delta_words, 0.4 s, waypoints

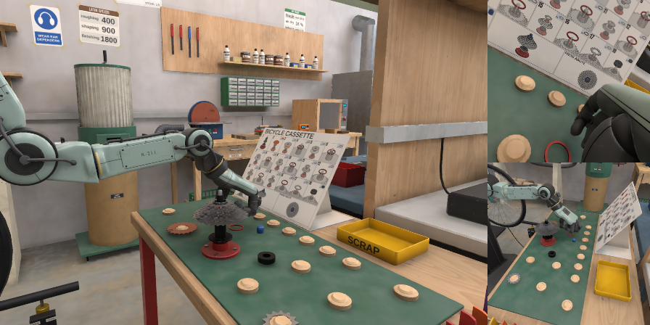R -19 314 838, -4 100 7, 93 1 37, 25, tips 22 25 129, 22 86 130, 8 53 89, -13 49 80. Base. Camera 340, 0 18 98, 100 0 0

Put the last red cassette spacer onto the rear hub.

R left 1 down 15 near 1 tipaway 0 open 2t500499500i500502500m500499500r500500500
